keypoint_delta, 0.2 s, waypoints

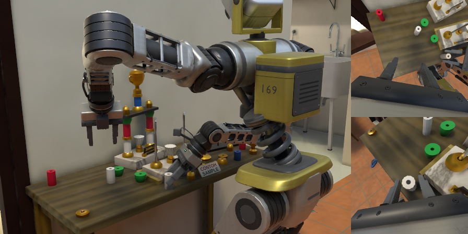R -29 497 1182, -69 71 -13, -19 0 98, 44. L -214 326 1063, -9 91 41, 97 0 23, 56. Base. Camera 532, 0 24 97, 100 1 0

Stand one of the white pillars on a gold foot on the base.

R501500500490499543506499457 L499501499498499499506499504 B500500500
